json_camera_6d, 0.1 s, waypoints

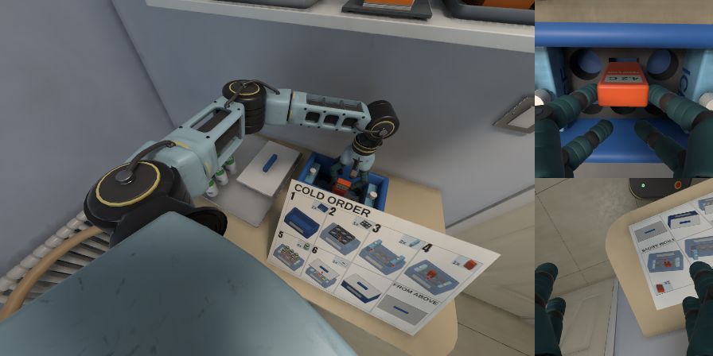R 395 182 155, 0 60 80, -70 -57 43, 112, tips 19 -66 131, 19 66 131, -19 66 131, -19 -66 131. L 255 1 583, 0 60 80, -88 -38 29, 37, tips 19 26 131, 19 -27 132, -19 -18 129, -19 18 129. Base. Head 46 53. Camera 622, 0 -60 -80
{"right": {"position": [0.395, 0.182, 0.155], "rotation": [-0.719, 0.555, -0.418, -0.695, -0.573, 0.433], "gripper": 0.112, "thumb": [0.019, -0.066, 0.131], "index": [0.019, 0.066, 0.131], "middle": [-0.019, 0.066, 0.131], "ring": [-0.019, -0.066, 0.131]}, "left": {"position": [0.255, 0.001, 0.583], "rotation": [-0.476, 0.708, -0.523, -0.880, -0.380, 0.287], "gripper": 0.037, "thumb": [0.019, 0.026, 0.131], "index": [0.019, -0.027, 0.132], "middle": [-0.019, -0.018, 0.129], "ring": [-0.019, 0.018, 0.129]}, "base": [0.000, 0.000, 0.000], "head": [0.801, 0.924]}

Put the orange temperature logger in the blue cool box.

{"right": {"position": [0.396, 0.182, 0.155], "rotation": [-0.719, 0.556, -0.418, -0.695, -0.573, 0.434], "gripper": 0.112, "thumb": [0.019, -0.066, 0.131], "index": [0.019, 0.066, 0.131], "middle": [-0.019, 0.066, 0.131], "ring": [-0.019, -0.066, 0.131]}, "left": {"position": [0.254, 0.006, 0.590], "rotation": [-0.475, 0.708, -0.522, -0.880, -0.382, 0.283], "gripper": 0.022, "thumb": [0.019, 0.020, 0.129], "index": [0.019, -0.018, 0.130], "middle": [-0.019, -0.019, 0.130], "ring": [-0.019, 0.019, 0.130]}, "base": [0.000, 0.000, 0.000], "head": [0.785, 0.916]}
